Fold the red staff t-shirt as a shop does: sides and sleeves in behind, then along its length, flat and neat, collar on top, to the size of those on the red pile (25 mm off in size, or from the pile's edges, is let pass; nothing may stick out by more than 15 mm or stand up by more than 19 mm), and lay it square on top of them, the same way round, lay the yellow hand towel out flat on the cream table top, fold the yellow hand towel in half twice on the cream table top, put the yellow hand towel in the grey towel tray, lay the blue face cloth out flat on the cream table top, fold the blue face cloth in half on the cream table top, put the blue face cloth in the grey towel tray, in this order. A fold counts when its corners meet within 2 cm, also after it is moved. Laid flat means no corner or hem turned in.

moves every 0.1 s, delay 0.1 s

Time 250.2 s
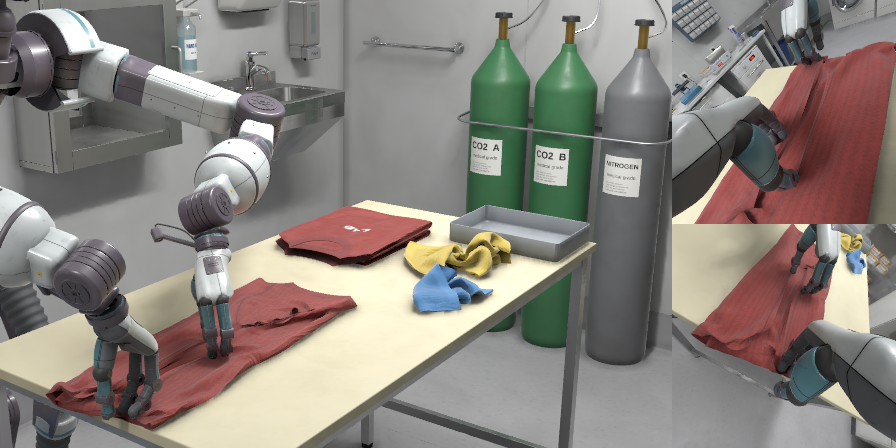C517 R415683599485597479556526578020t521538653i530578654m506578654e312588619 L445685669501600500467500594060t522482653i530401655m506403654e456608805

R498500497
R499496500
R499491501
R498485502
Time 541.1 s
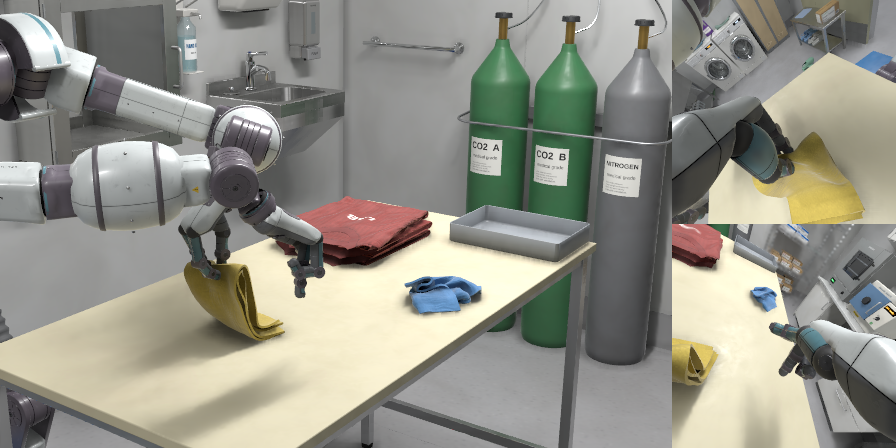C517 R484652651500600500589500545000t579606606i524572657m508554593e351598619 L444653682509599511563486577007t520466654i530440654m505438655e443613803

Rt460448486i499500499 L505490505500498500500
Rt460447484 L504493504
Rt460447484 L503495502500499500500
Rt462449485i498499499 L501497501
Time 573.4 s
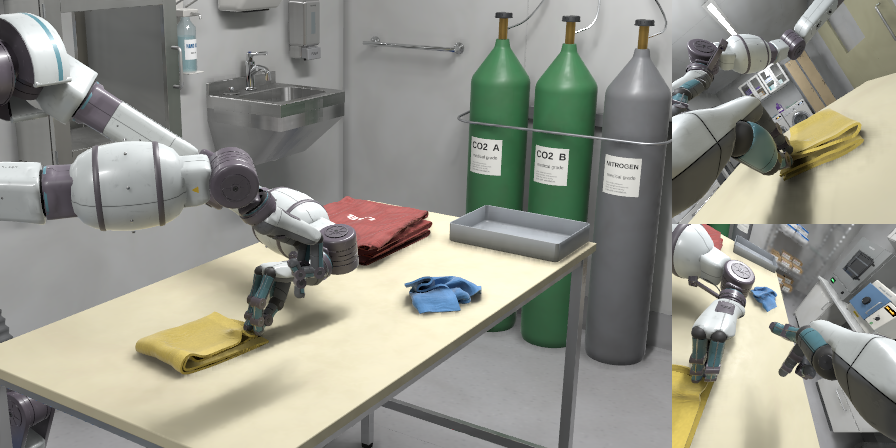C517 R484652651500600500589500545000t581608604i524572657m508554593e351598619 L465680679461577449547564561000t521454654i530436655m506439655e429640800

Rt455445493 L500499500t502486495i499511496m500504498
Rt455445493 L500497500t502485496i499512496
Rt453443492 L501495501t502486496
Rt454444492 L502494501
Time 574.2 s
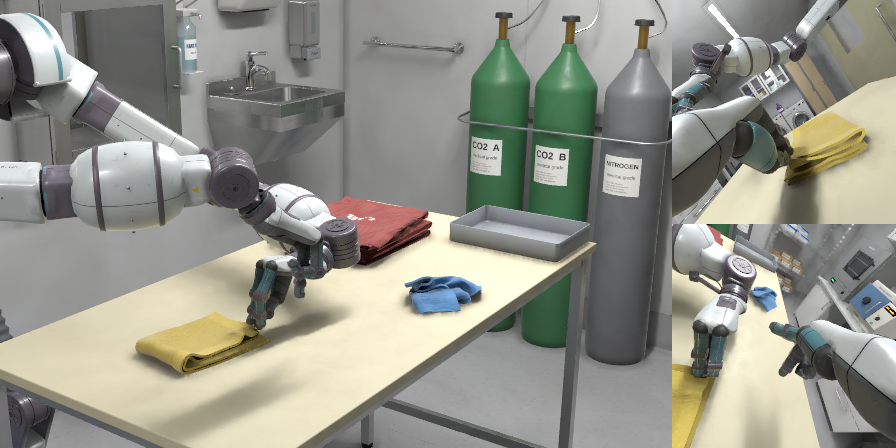C517 R484652651500600500589500545000t581608604i524572657m508554593e351598619 L466677679461577449547564561000t519451653i530440654m506441654e430639801

Rt452443491 L501494500
Rt453445493 L502495500
Rt453445493 L503495500
Rt453444492 L504495499
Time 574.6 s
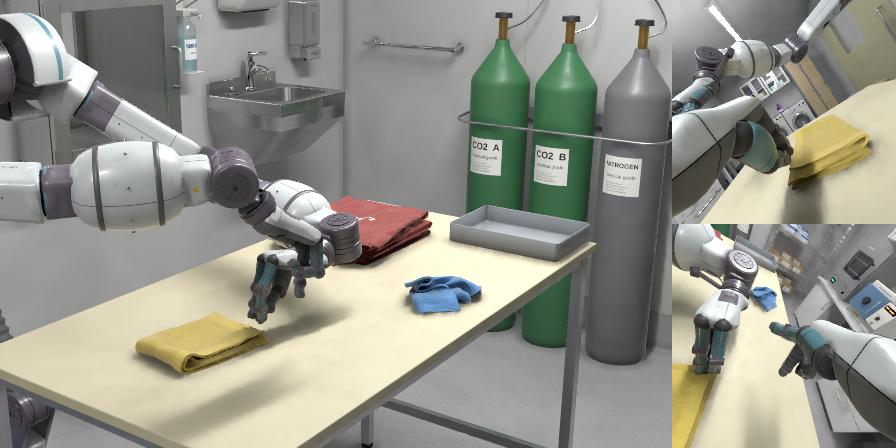C517 R484652651500600500589500545000t581607604i524572657m508554593e351598619 L467674680461577449547564561000t519451653i530440654m506441654e430638802

Rt453445493 L503496498
Rt451443492 L503497498t502500500i500496501m500495501
Rt451443492 L502497499t502501500i500495501
Rt456446491 L502498500
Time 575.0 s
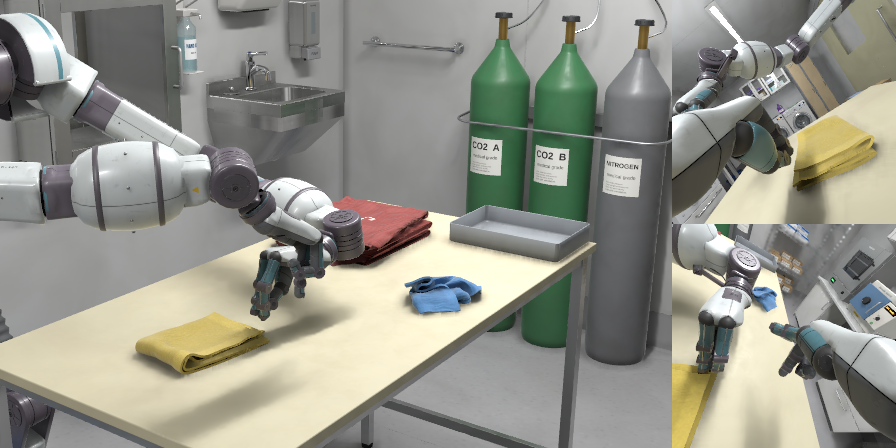C517 R484652651500600500589500545000t577605609i524572657m508554593e351598619 L468672679461577449547564561000t519452653i530439654m506439654e431637800

Rt460448486i499500499 Lt502498499i500497500m500499500
Rt460448488 L500500500t502497499
Rt457446492i499500499 Lt502496499i501497500m500500499
Rt454444492i498500499 Li501497500
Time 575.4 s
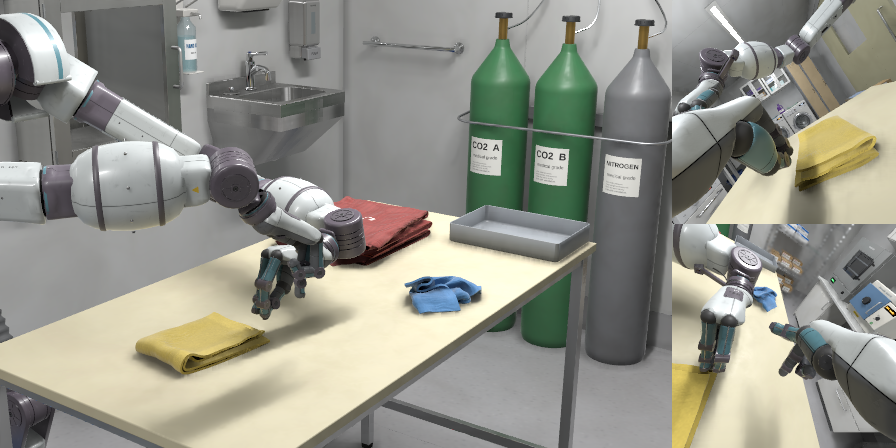C517 R484652651500600500589500545000t581608604i524571657m508554593e351598619 L469672679461577449547564561000t519452653i530440654m506436654e431637800

Rt454444492 Li501497500
Rt455445493i499501499 Li500497500
Rt455445493 Lt501499499i501492502m500498500
Rt454444492 L500500501t501509500i501484502m500488501
Rt453443492 L501500502t501519500i501476502m500480501
Rt453443491 L501501503t501524500i500479499m500476500
Rt454445493 L501501504i499482499m500483500
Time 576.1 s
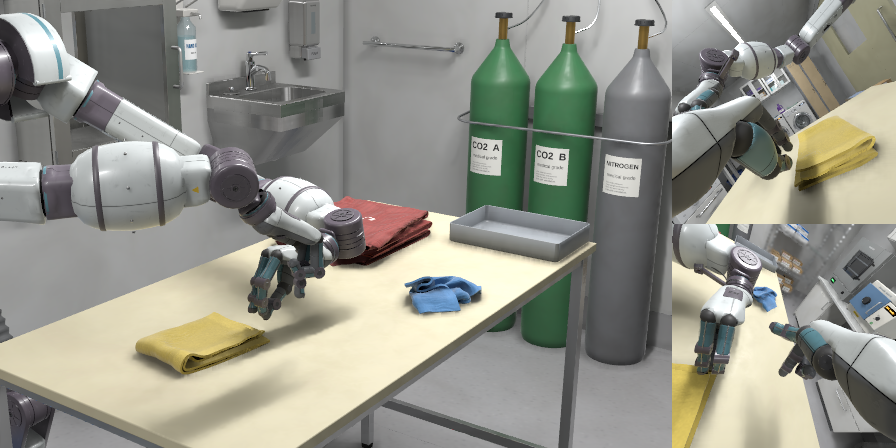C517 R484652651500600500589500545000t581607604i524571657m508554593e351598619 L469672679461577449547564561015t520460653i531426656m506425655e431637801

Rt452443492 L501502505i499489499
Rt454445493 L501501506t500502500
Rt452443492i500501500 L501502506
Rt452443491 L501502504t501499501i499500500
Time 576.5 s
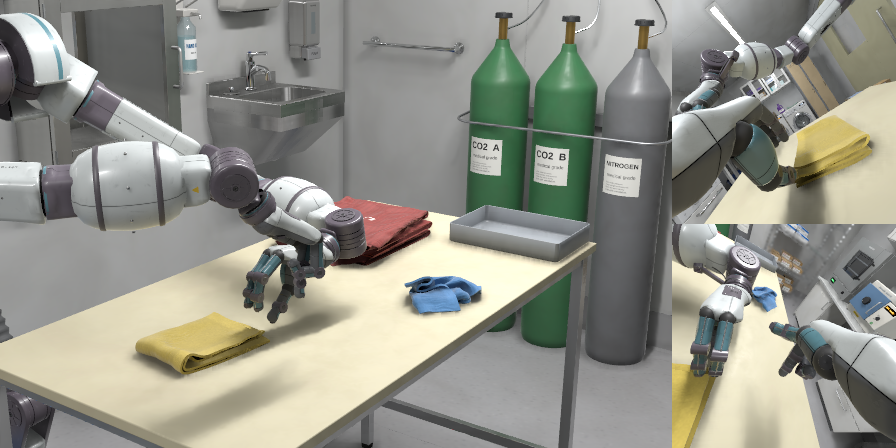C517 R484652651500600500589500545000t581607604i524571657m508554593e351598619 L469673681461577449547564561049t521477653i530408655m506408654e431638802

Rt453444492 L500502503
Rt453444492 L499502502i500501500
Rt453445493 L499504502
Rt453445493 L499505501
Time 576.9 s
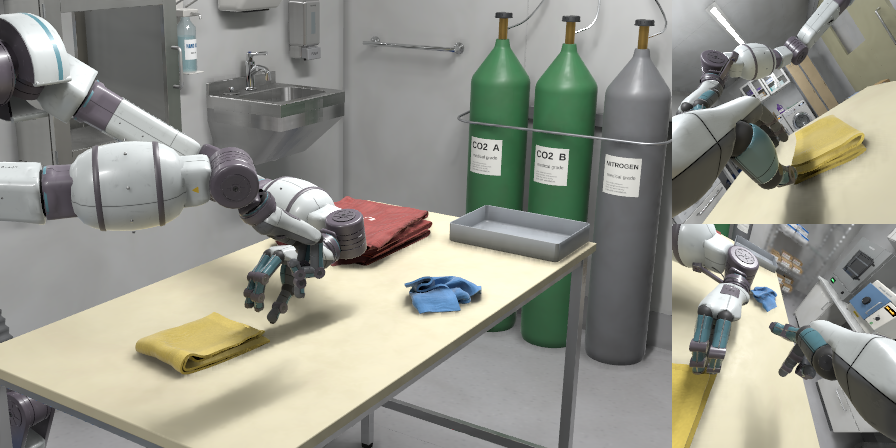C517 R484652651500600500589500545000t581607604i524571657m508554593e351598619 L469674683461577449547564561048t521476654i530408655m506408654e430638803

Rt451443492 L498505500
Rt451443491 L498506499
Rt455446490 L498506500e501499499
Rt460448486i499500499 L498506500e501499500
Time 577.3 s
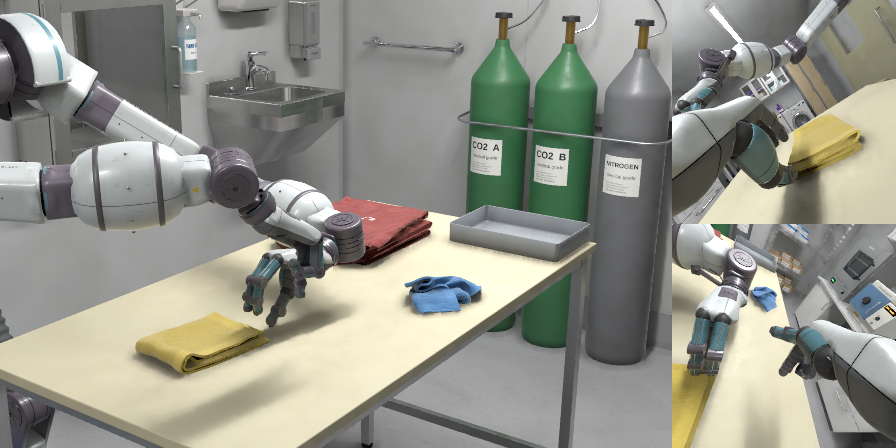C517 R484652651500600500589500545000t575605610i524573657m508554593e351598619 L469676683461577449547564561048t521476654i530408655m506408654e430639803

Rt460447484 L499505500
Rt460447484 L499506500
Rt462449485 L499504500
Rt463449486i498499499 L499503500
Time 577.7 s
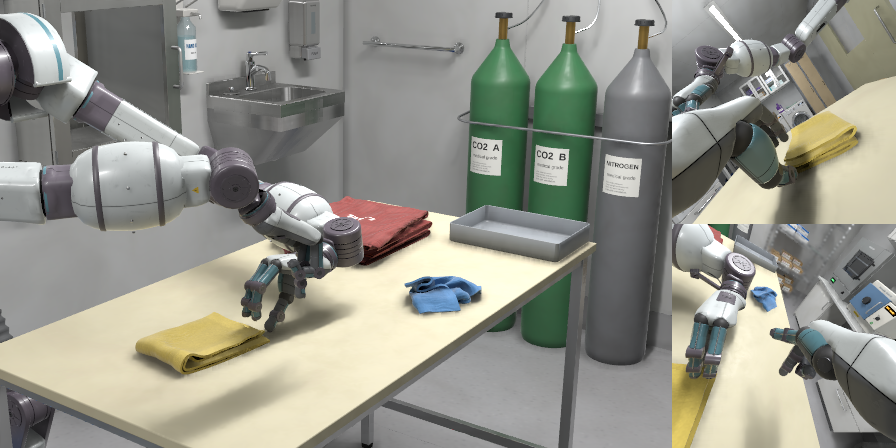C517 R484652651500600500589500545000t575604611i524573657m508554593e351598619 L468678683461577449547564561047t521476654i530408655m506408654e430639803

Rt461448488i498499499
Rt458447493
Rt457446493i497500499
Rt457446494
Rt457446494i498500499 L500500499
Rt456446494i498501499 L499500498
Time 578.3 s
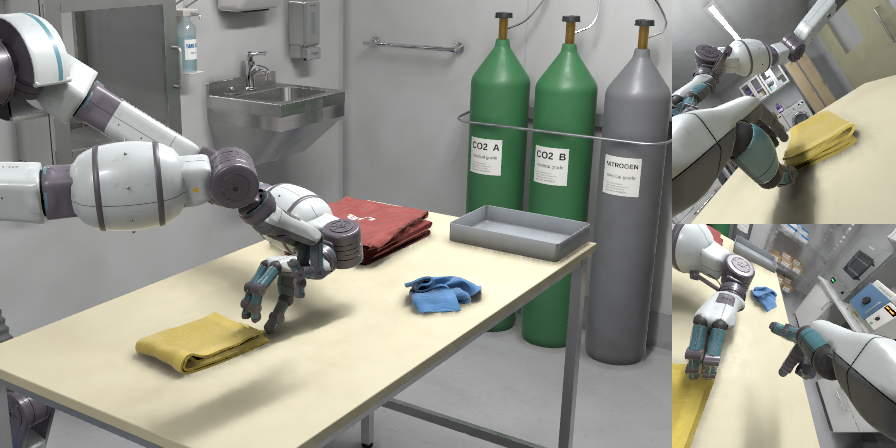C517 R484652651500600500589500545000t581608604i524571657m508554593e351598619 L468679683461577449547564561047t521476654i530408655m506408654e429639803

Rt454444492i498501499 L498500497
Rt454443492 L497500496
Rt455445493 L496500496
Rt455445493i499501499 L496500496
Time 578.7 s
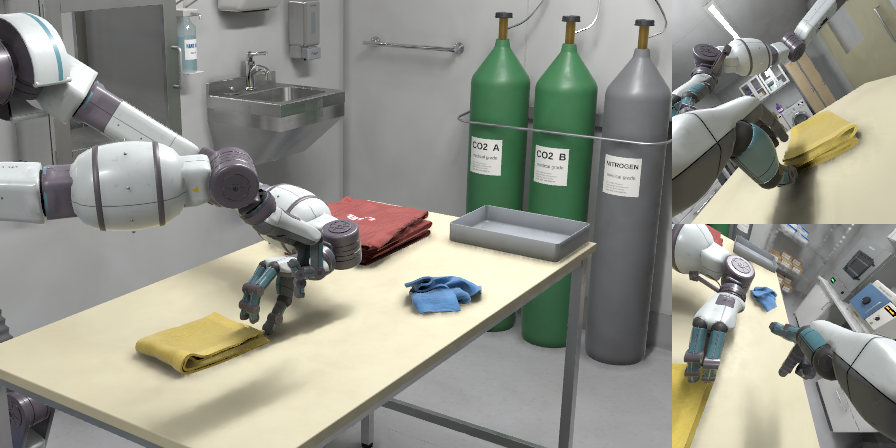C517 R484652651500600500589500545000t581608604i524571657m508554593e351598619 L467679682461577449547564561047t521476654i530408655m506408654e429640802

Rt455445493 L497499496
Rt453443492 L498498496
Rt453443492 L498496497
Rt454445493 L498495498
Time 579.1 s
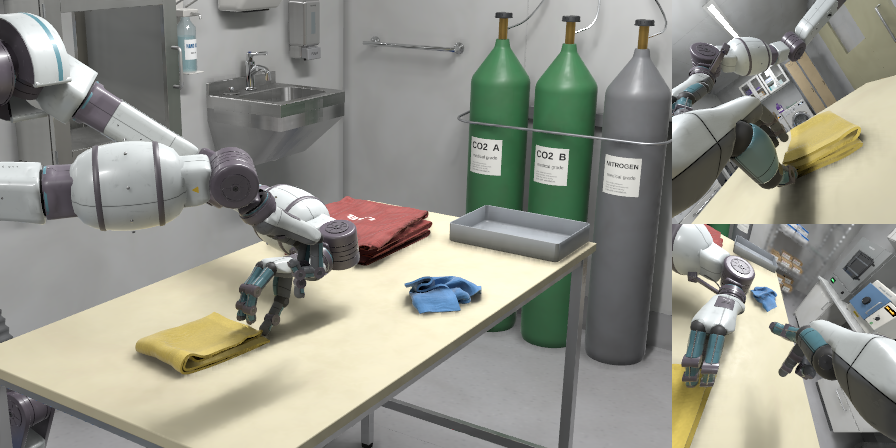C517 R484652651500600500589500545000t581607604i524571657m508554593e351598619 L465678680461577449547564561048t521476654i530408655m506408654e429640802

Rt454445493 L499495498
Rt454444492 L499495498
Rt452443492 L498495498
Rt452443491i500502500 L498495499
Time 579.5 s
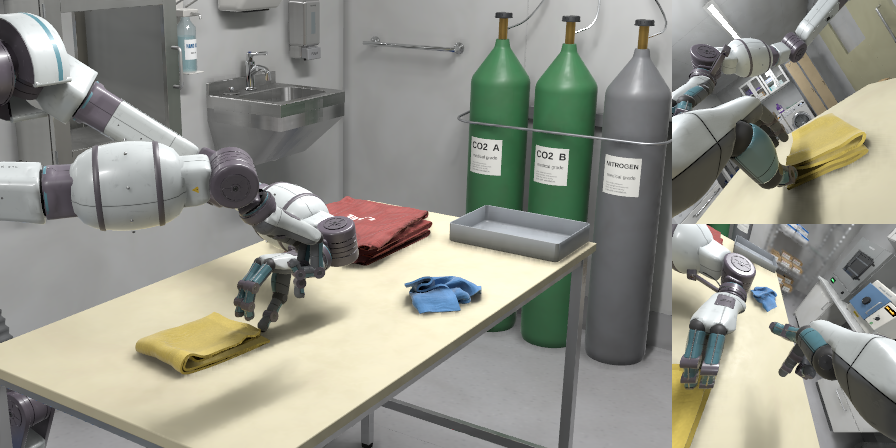C517 R484652651500600500589500545000t581608604i524571657m508554593e351598619 L465676679461577449547564561048t521476654i530408655m506408654e429640802

Rt453445493 L498495499
Rt452443492 L497495498
Rt453445493 L497495498
Rt452443492 L497496499
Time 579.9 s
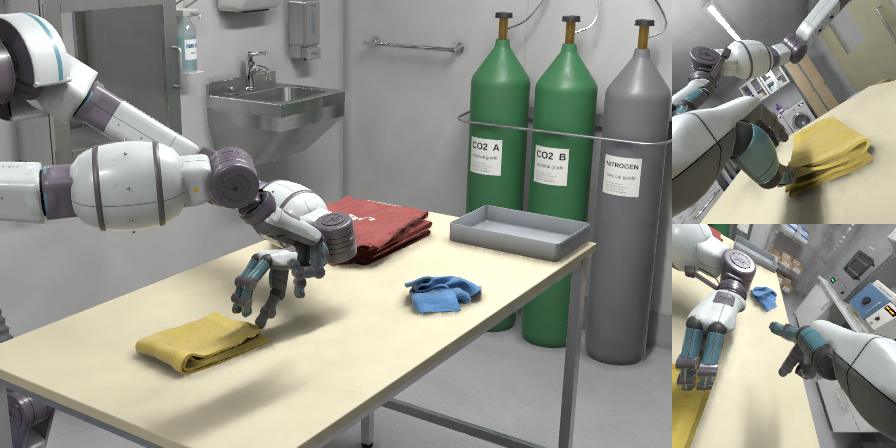C517 R484652651500600500589500545000t581607604i524571657m508554593e351598619 L463674678461577449547564561048t521476654i530408655m506408654e429639803

Rt451443491 L497496499
Rt453444492 L497495499
Rt453444492 L497495500
Rt453445493 L497495500
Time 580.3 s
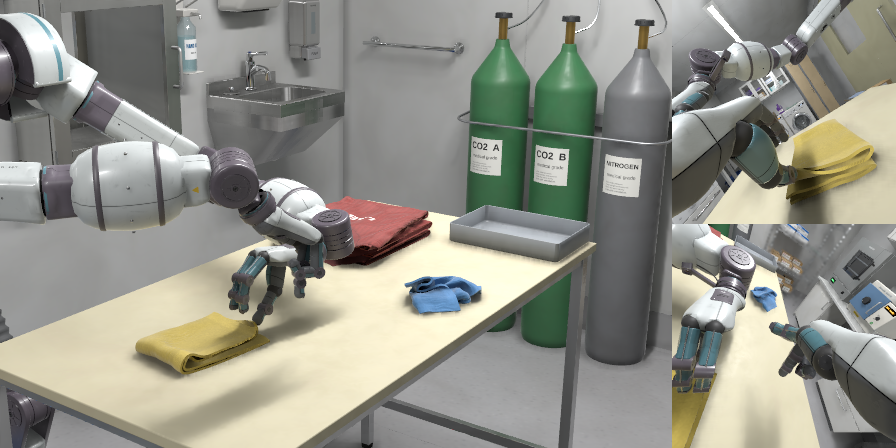C517 R484652651500600500589500545000t581607604i524571657m508554593e351598619 L462672678461577449547564561048t521476654i530408655m506408654e429639803

Rt453445493 L497496500e503497502
Rt453444492 L498496500
Rt453444492 L499498500
Rt453445493 L500502498
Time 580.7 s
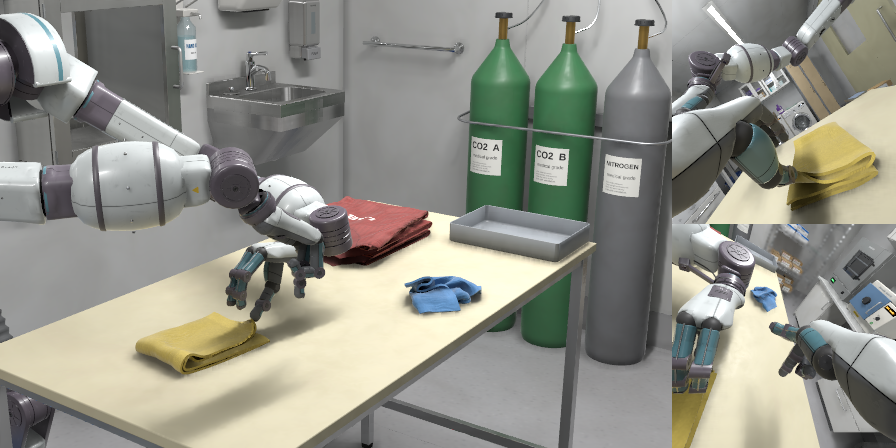C517 R484652651500600500589500545000t581607604i524571657m508554593e351598619 L461670678461577449547564561048t521476654i530408655m506408654e430638805

Rt453445493 L501505497
Rt451443491 L502505498
Rt451443492 L502505498
Rt452445493 L502505498
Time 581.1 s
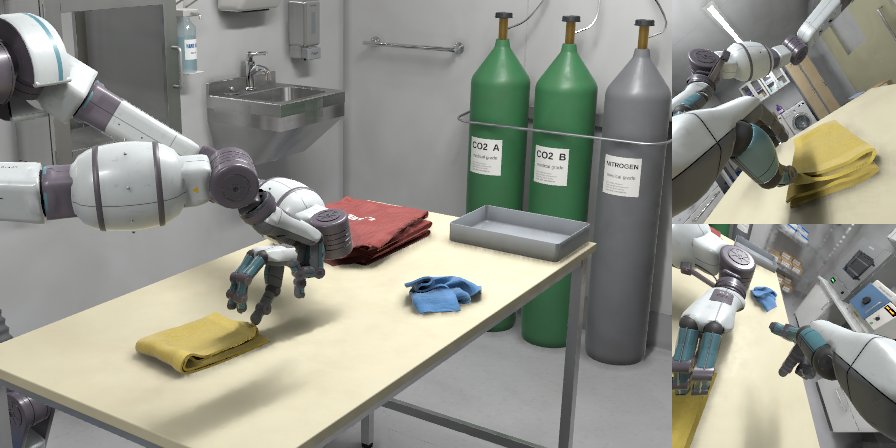C517 R484652651500600500589500545000t581607604i524571657m508554593e351598619 L462672677461577449547564561048t521476654i530408655m506408654e430639804

Rt455446490 L502505498
Rt459447485i500500499 L502505498
Rt461448485i499500499 L501505498500501500500
Rt460447484 L501505498
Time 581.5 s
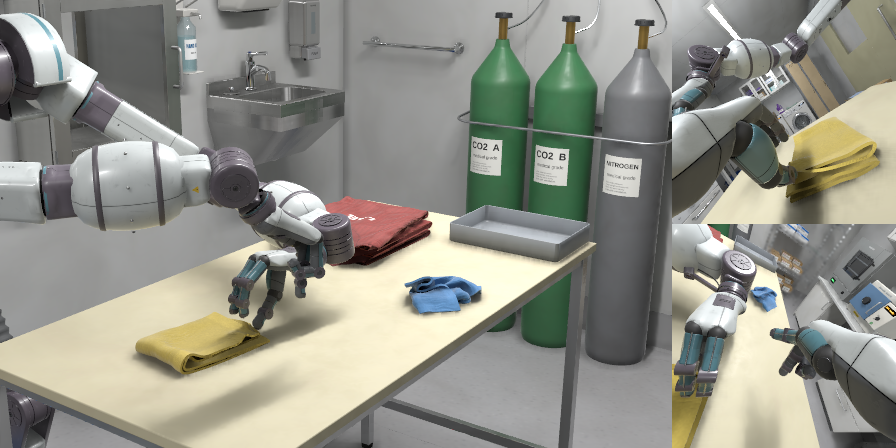C517 R484652651500600500589500545000t574604611i524573657m508554593e351598619 L463674676461577449547564560048t521476654i530408655m506408654e429639802

Rt460447485i499499499 L502505498
Rt463449486i498499499 L502505498
Rt461447485i498499499 L502503498
Rt459447487i498499499
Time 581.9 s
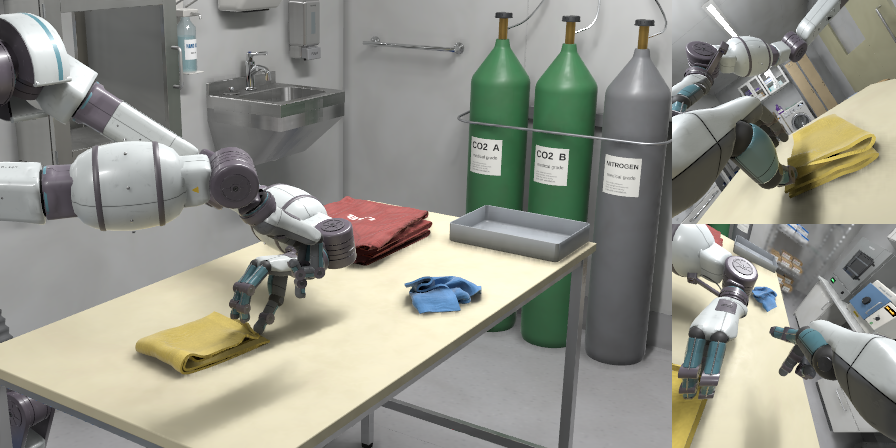C517 R484652651500600500589500545000t579606607i524572657m508554593e351598619 L463676675460576449547564560047t521476654i530408655m506408654e429640799

Rt458447493
Rt457447494i497500499
Rt457446494
Rt455444493i498500499 L499501500501500499500
Rt456445493i498501499 L499501499503500498500
Rt456445493i498501499 L498501498505499496500
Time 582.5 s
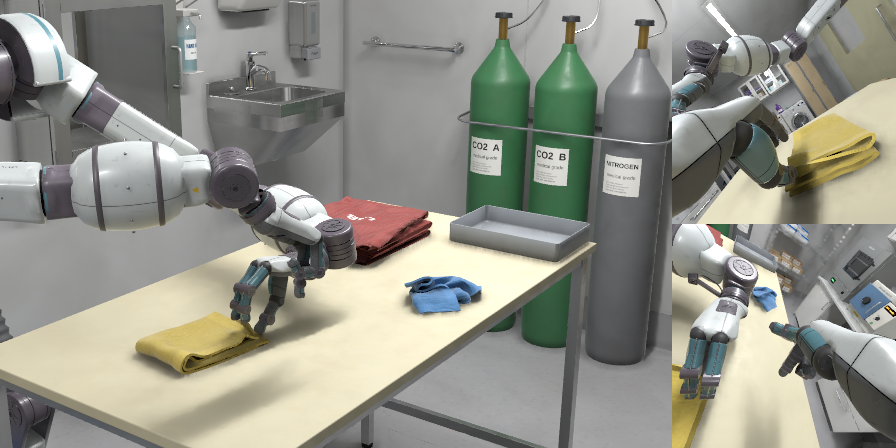C517 R484652651500600500589500545000t581608604i524571657m508554593e351598619 L463676675461577450548564561047t521476654i530408655m506408654e429640799

Rt456445493 L497501498507499494500
Rt455445493 L496501498509500493500e508487505
Rt454444492i499501499 L496501497510500492500e509484503
Rt453443492 L496502497510500492500e508486502
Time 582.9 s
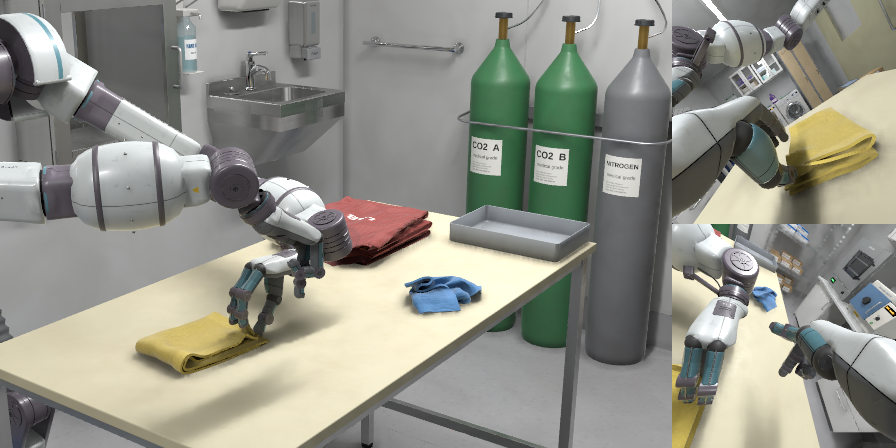C517 R484652651500600500589500545000t581608604i524571657m508554593e351598619 L462677675467585458552553567047t521476654i530408655m506408654e432636801

Rt455444492 L497502497510500492500e508487501
Rt454445493 L497503497510500492500
Rt454445493 L497502497510500492500
Rt454445493 L496502498510500492500t500501499
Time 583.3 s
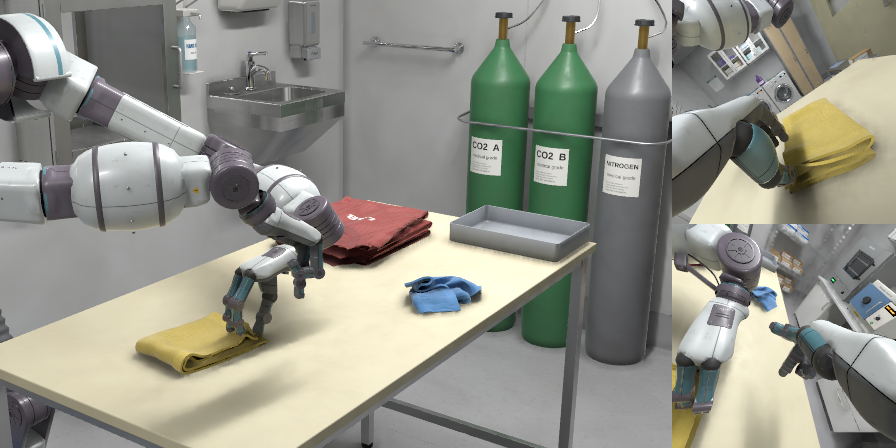C517 R484652651500600500589500545000t581608604i524571657m508554593e351598619 L462679674478593472557536574047t521476654i530408655m506408654e435630801

Rt452443492 L496503498511500492500
Rt452443491 L496503497511500492500
Rt454445493i500502500 L496503497510500492500
Rt454445493 L497503498508500494500
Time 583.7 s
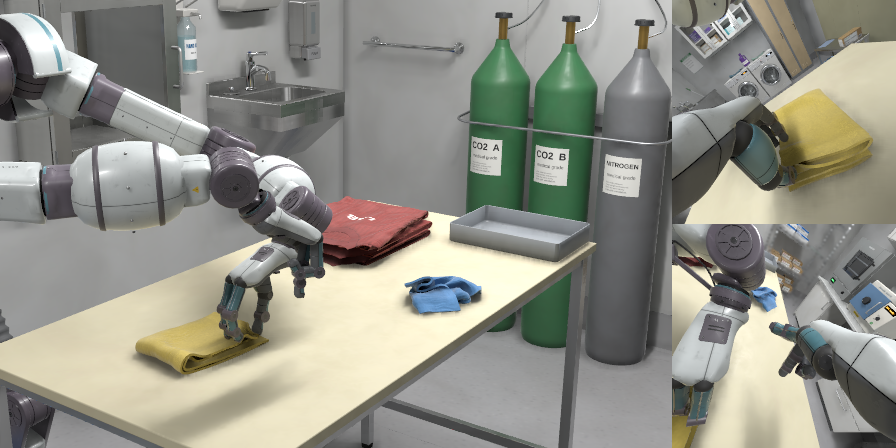C517 R484652651500600500589500545000t581607604i524571657m508554593e351598619 L460680673490599487560516578048t521477653i530408655m506408654e438625799

Rt454444492 L498501499505500496500t500500501
Rt452443492
Rt452443492 L500501500501500499500t500499501
Rt453444493 L500501500t500499500
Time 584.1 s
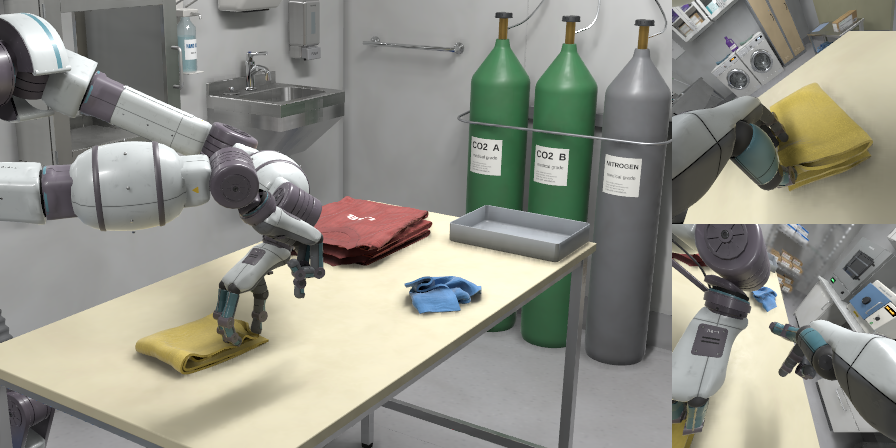C517 R484652651500600500589500545000t581607604i524571657m508554593e351598619 L460681673497600496561505579048t521477653i530408655m506408654e439623797

Rt453445493
Rt453444492 Lt500498500i500502500m500501500
Rt451443492 L499500499t500495500i500505500m500504500
Rt451443491 L498500498t500494500i500506500m500505500
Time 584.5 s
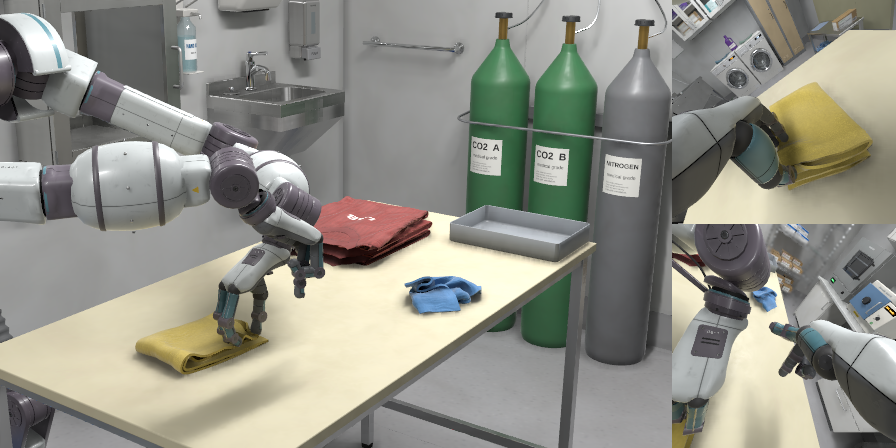C517 R484652651500600500589500545000t579606606i524572657m508554593e351598619 L460681673497600496561505579044t521475654i530410655m506409654e440623796

Rt455446490 L498500498t500494500i500506500m500505500
Rt460448486i499500499 L498500498t500495500i500507500m500505500
Rt461449486 L498500497t500495500i500507500m500505500
Rt462449486 L498500497t500495500i500507500m500505500
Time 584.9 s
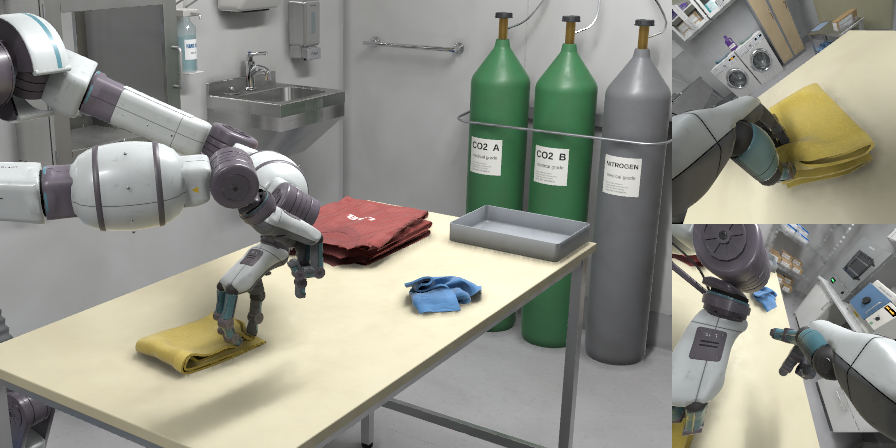C517 R484652651500600500589500545000t574604611i524573657m508554593e351598619 L459681672497600496561505579031t521468654i530418655m506416655e439623796

Rt461447485 L499501497t500495500i500507500m500505500
Rt461448488i498499499 L499501498t500495499i500508499m500505500e501497499
Rt456445491 L498500498t500494499i500508499m500505500
Rt457446494 L499499498t500494500i500508499m500505500
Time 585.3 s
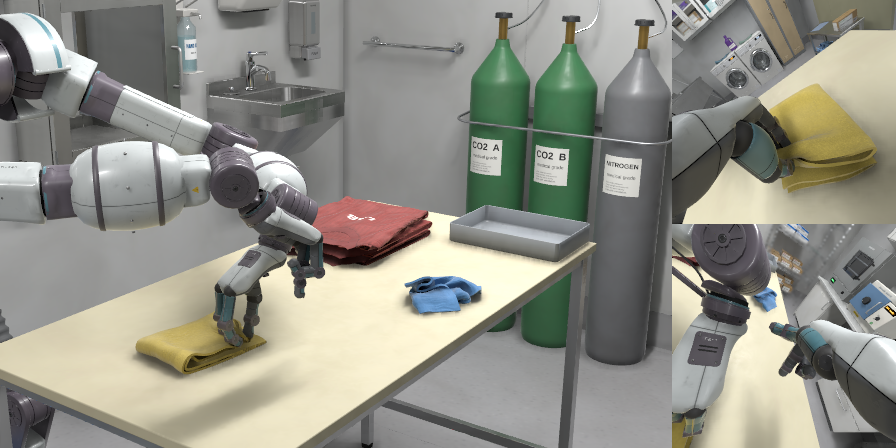C517 R484652651500600500589500545000t581608604i524572657m508554593e351598619 L458681671497600496561505579020t521464653i530425655m506422655e440623795

Rt457446494 L499501498i500506500m500505500
Rt454444492 Lt500495500i500507500m500505500
Rt454444492 Lt500492499i500508499m500506500
Rt455445493i498501499 Lt501497499i500506499m500506500
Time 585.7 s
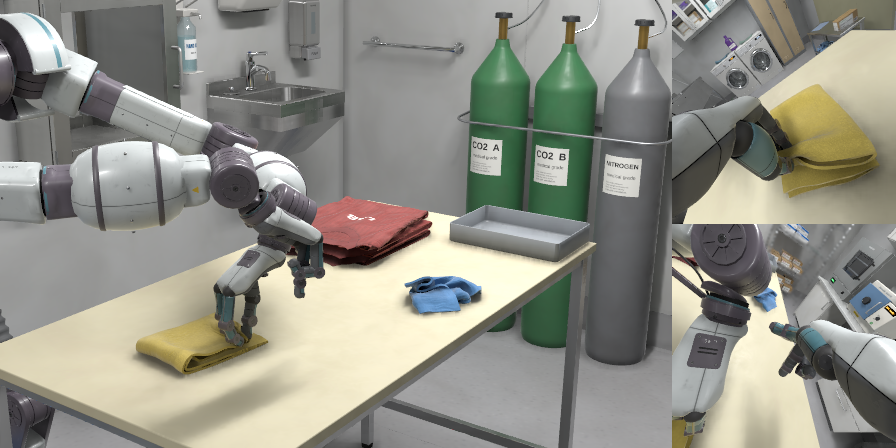C517 R484652651500600500589500545000t581608604i524571657m508554593e351598619 L458681670497600496561505579013t520462654i530429656m506427655e440623795

Rt455445493 Li500503498m500506499
Rt455445493i499501499 Lm500507499
Rt453443492 Lm500506499
Rt453443492 Lm500506499
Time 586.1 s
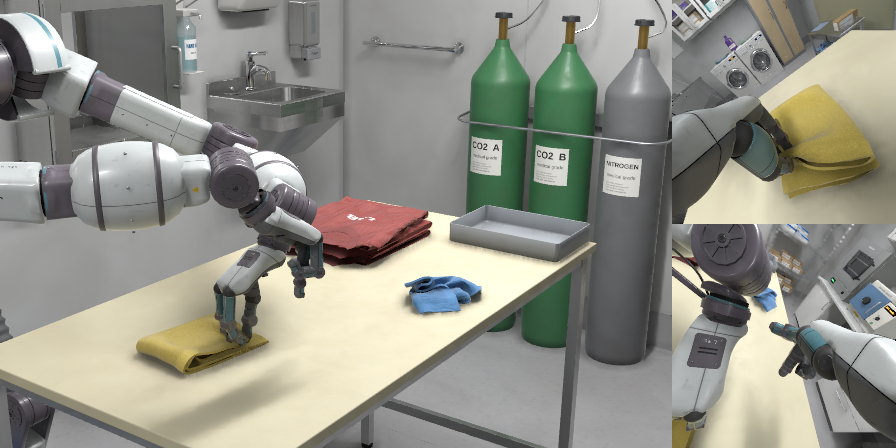C517 R484652651500600500589500545000t581608604i524571657m508554593e351598619 L458681670497600496561505579009t521462654i531431655m505434655e440623795

Rt454445493 Lt501493499i499504499m500501499
Rt454445493 Lt501487497i499507498m501502498
Rt454444492 Lt502482495i499511496m501504497
Rt452443492 Lt502482495i499511496
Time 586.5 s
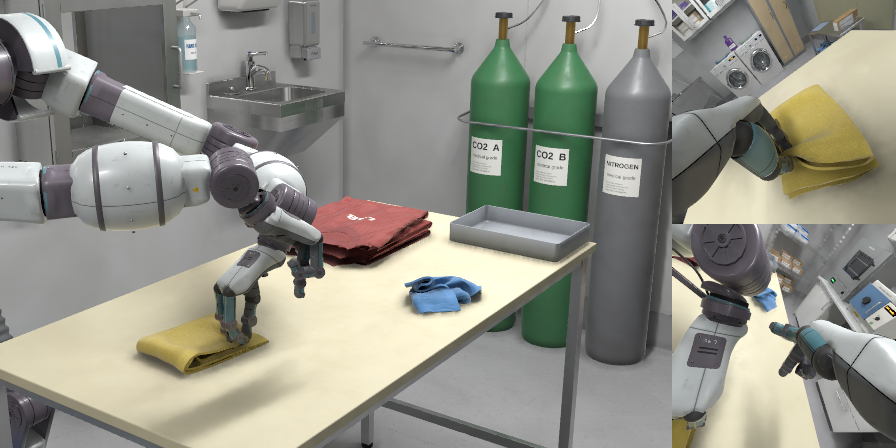C517 R484652651500600500589500545000t581608604i524571657m508554593e351598619 L458681670497600496561505579007t520460654i530431655m506435654e440623795

Rt452443491i500501500
Rt454445493
Rt452443492
Rt453445493 L500498500i500511496
Rt452443492 L500496499
Rt452443491 L500493498
Rt453444492 L500491498
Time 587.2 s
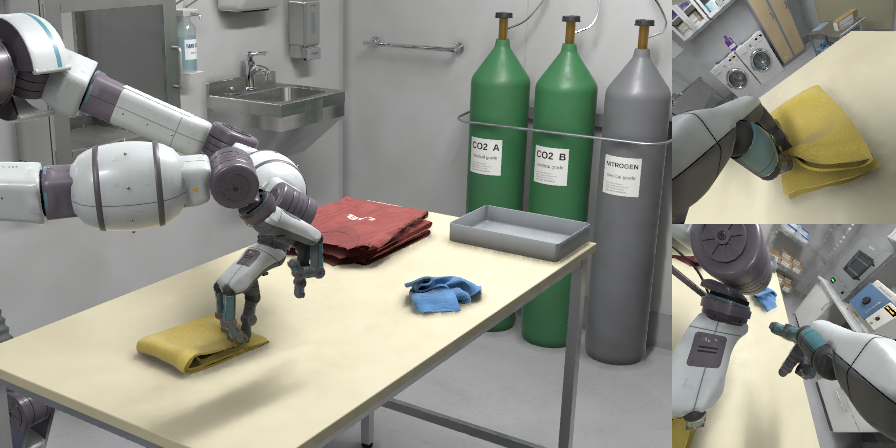C517 R484652651500600500589500545000t581607604i524571657m508554593e351598619 L458680670497600496561505579005t520459653i530432655m506435654e440622795

Rt453444492 L501490498
Rt453445493 L502492499
Rt453445493 L502496498
Rt451443492 L502499498
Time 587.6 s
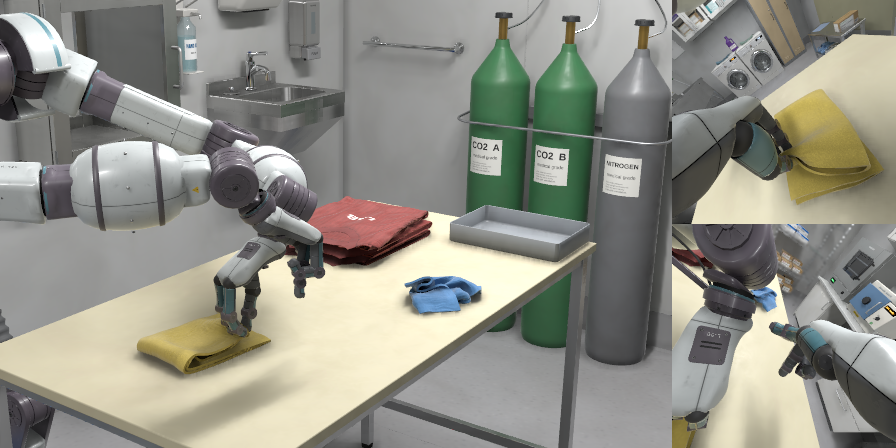C517 R484652651500600500589500545000t581607604i524571657m508554593e351598619 L458677669497600496561505579005t520459653i530432655m506435654e440621794

Rt451443491 L503500498
Rt455446490 L504500497
Rt460448486i500500499 L503500497
Rt460447484i499499499 L502500498
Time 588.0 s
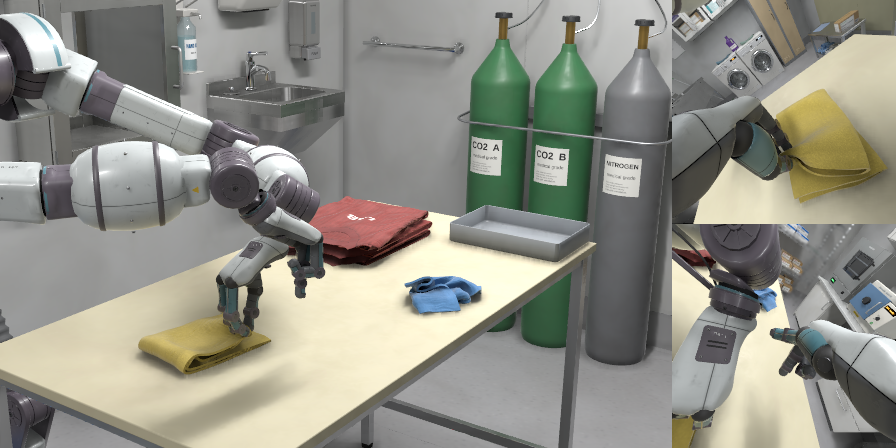C517 R484652651500600500589500545000t574604611i524573657m508554593e351598619 L459676669497600496561505579005t520459653i530432655m506435654e441621793

Rt460447484 L501501499
Rt462449485 L501503500
Rt463449486i498499499 L501507501
Rt461448488i498499499 L501509501
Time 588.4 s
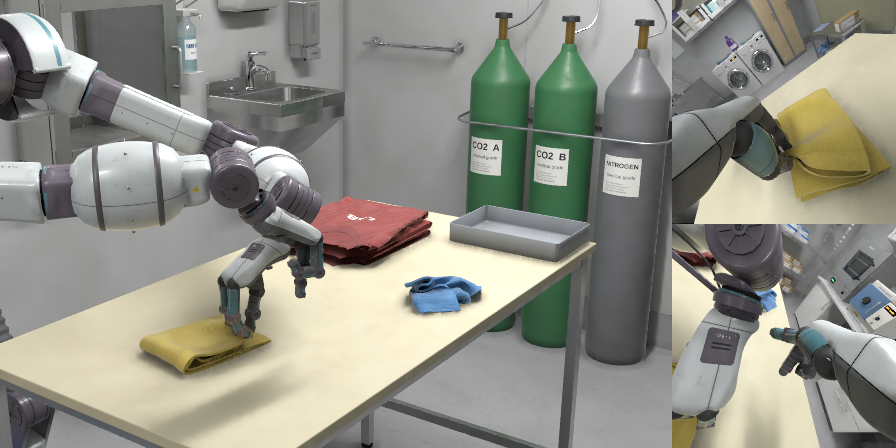C517 R484652651500600500589500545000t579606607i524572657m508554593e351598619 L460677668497600496561505579005t520459653i530432655m506435654e440621792

Rt458447493 L500509501
Rt457446493i497500499 L500507501
Rt456446493
Rt456446494i498500499
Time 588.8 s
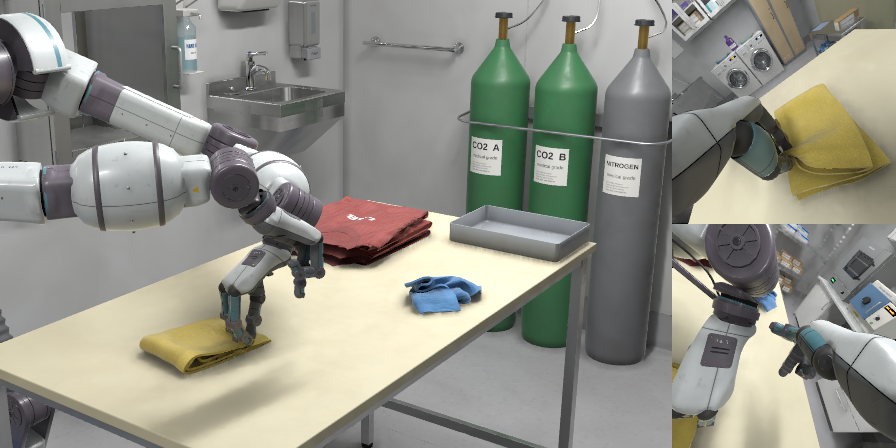C517 R484652651500600500589500545000t581608604i524571657m508554593e351598619 L460680668497600496561505579005t520459653i530432655m506435654e440623792

Rt456446494i498501499
Rt454444492 L500501500
Rt454443492
Rt455445493
Rt455445493i499501499 Lt503485496i499509497m500504498
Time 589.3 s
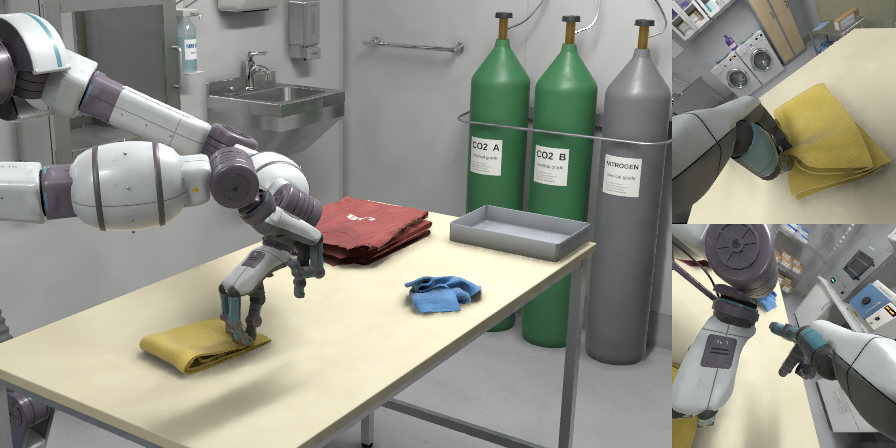C517 R484652651500600500589500545000t581608604i524571657m508554593e351598619 L460681668497600496561505579005t520459653i530432655m506435654e440623792

Rt455445493 L501500502t502497499i500496500m500492501
Rt453443492 L502500503t501516500i500480501m500480501
Rt453443492 L503500503t501527500i500468500m500466501
Rt454445493 L503500503t501527499i500473499m500474499
Rt454445493 L502500503t500514500i500479498m500485499
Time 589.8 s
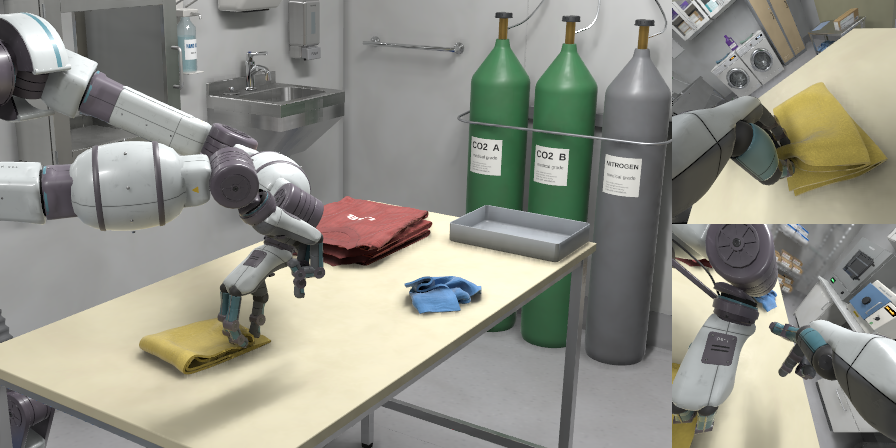C517 R484652651500600500589500545000t581607604i524571657m508554593e351598619 L461681669497600496561505579039t521473654i530414656m506414656e440623792

Rt454444492 L502500503t500504500i500492499m500494499
Rt452443492 L502500503i500499500
Rt452443491i500502500 L503500504
Rt453445493 L502500504
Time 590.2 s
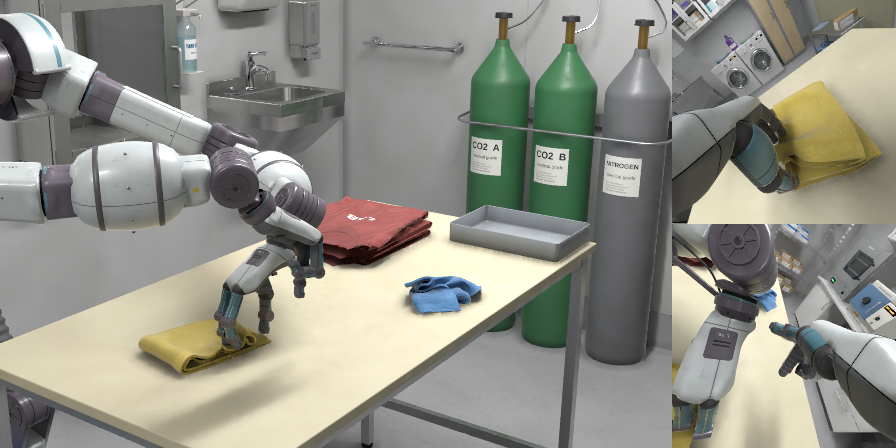C517 R484652651500600500589500545000t581607604i524571657m508554593e351598619 L462681671497600496561505579069t521487653i530396654m505398655e440623793

Rt452443492 L502500503
Rt453445493 L503500503i500501500e502496502
Rt452443492 L503500503
Rt451443491 L503500503
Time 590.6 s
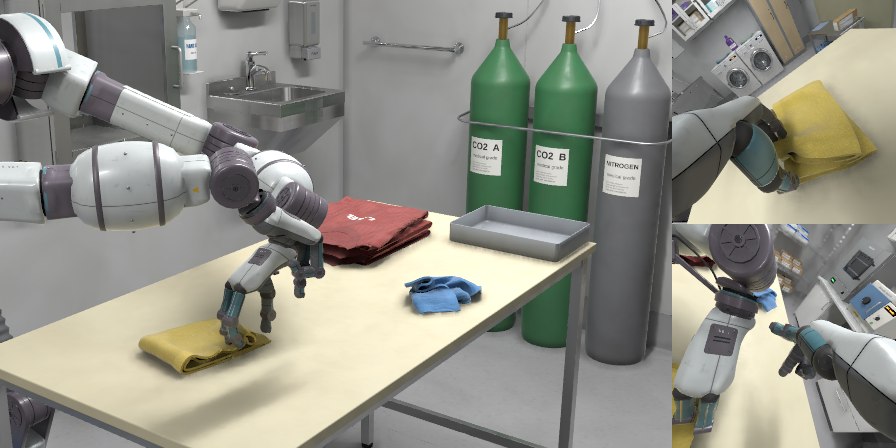C517 R484652651500600500589500545000t581607604i524571657m508554593e351598619 L463681672497600496561505579068t521486653i530397654m505397654e440622794

Rt453444492 L502501504
Rt453444492 L502500504
Rt453445493 L502500503
Rt453445493 L503500503
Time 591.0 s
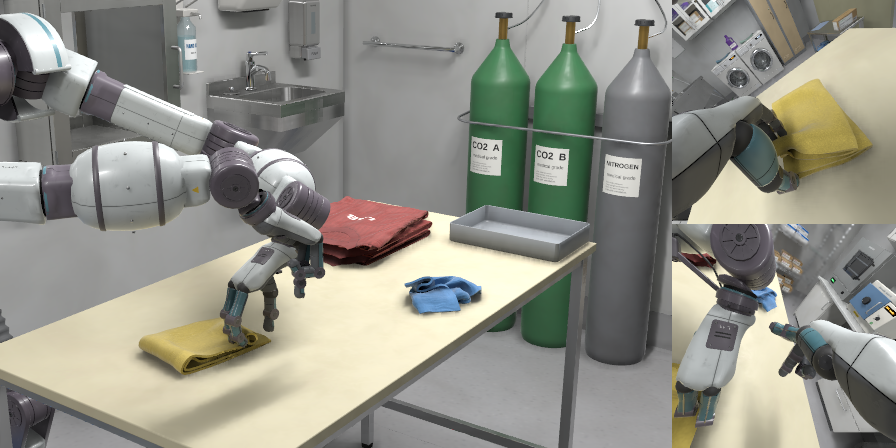C517 R484652651500600500589500545000t581607604i524571657m508554593e351598619 L464681674497600496561505579068t521486653i530398654m505397654e440621796

Rt453444492 L502500503
Rt453444492
Rt453445493 L500500500
Rt453445493
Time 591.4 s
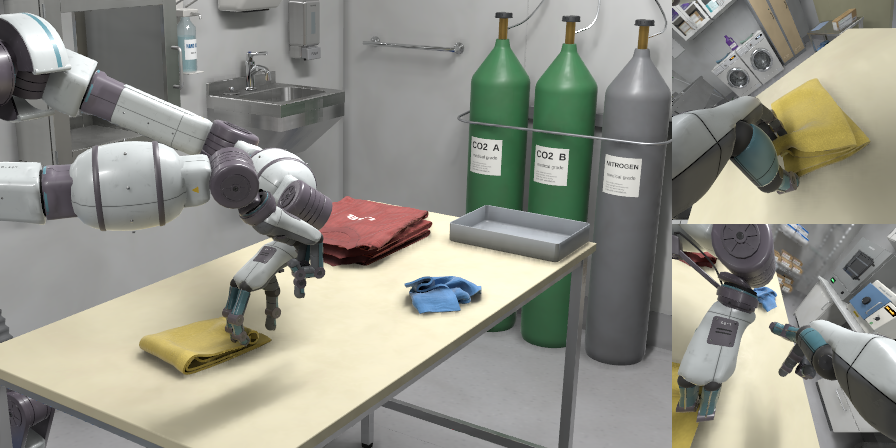C517 R484652651500600500589500545000t581607604i524571657m508554593e351598619 L465681675497600496561505579068t521486653i530398654m505397654e440621796

Rt451443491
Rt451443492
Rt452445493
Rt455446490
Rt459447485i500500499
Rt461448485
Rt460447484i499499499
Rt460447484
Rt463449486i498499499 L500499501498500502500
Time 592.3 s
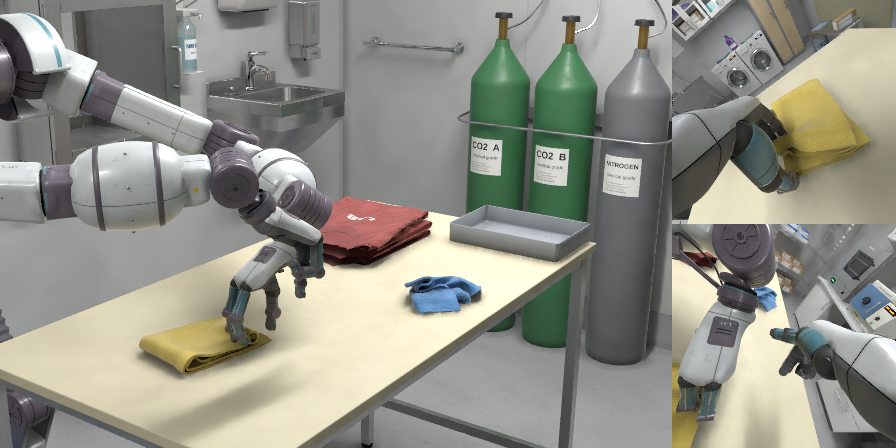C517 R484652651500600500589500545000t574604611i524573657m508554593e351598619 L465681675497600496561505579068t521486653i530398654m505397654e440621796

Rt461447485i498499499 L501498501495500504500
Rt459447487i498499499 L501498502493500505500
Rt458446492 L501496501491500507500
Rt457446493i497500499 L501496502489500508500
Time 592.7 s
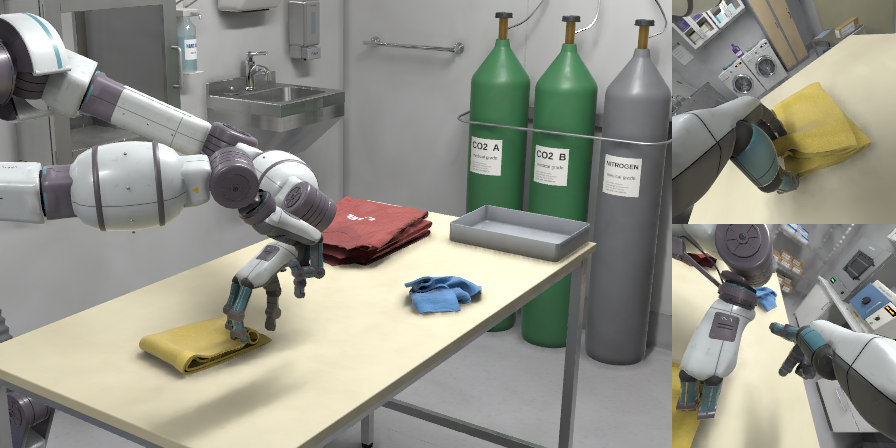C517 R484652651500600500589500545000t581607604i524572657m508554593e351598619 L465680675492599490560513579068t521486653i530398654m505397654e439623798

Rt455444493 L501497502488500509500
Rt456446494i498500499 L500498502489500508500
Rt456445493i498501499 L500498501491500508500
Rt456446494i498501499 L500498500492500507500
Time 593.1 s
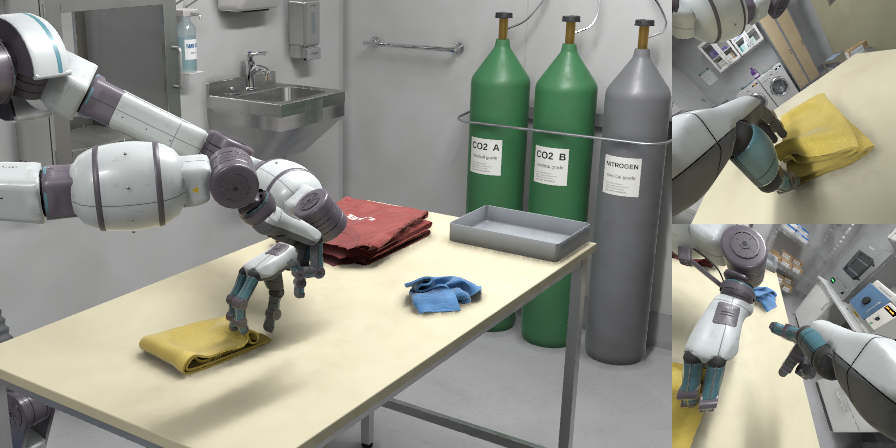C517 R484652651500600500589500545000t581608604i524571657m508554593e351598619 L465678675480594474558533575068t521486653i530398654m505397654e436629800

Rt455445494 L499500499492500506500e495508501
Rt454443492 L498499499492500506500
Rt455445493i499501499 L498499499493500506500
Rt455445493 L497500499494500505500
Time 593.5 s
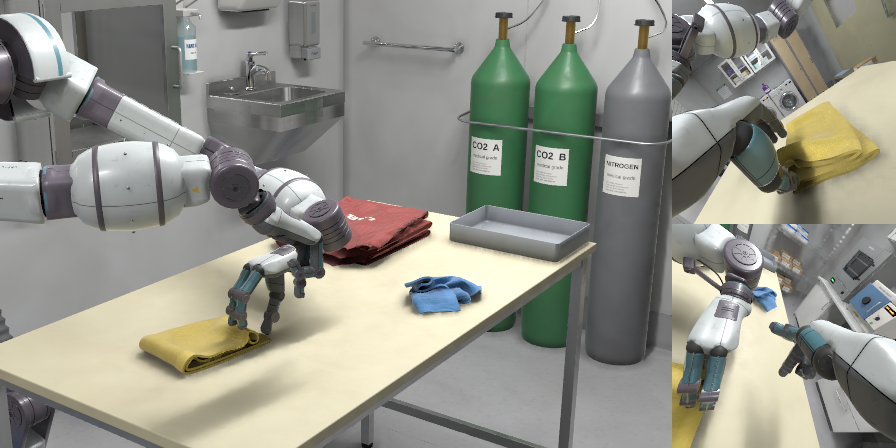C517 R484652651500600500589500545000t581608604i524571657m508554593e351598619 L464677674471588462554547570068t521486653i530398654m505397654e434633801

Rt455445493 L497500498494500504500
Rt455445493 L497501497495500503500
Rt453443492 L496501496498500502500
Rt452443492 L496499495499500501500
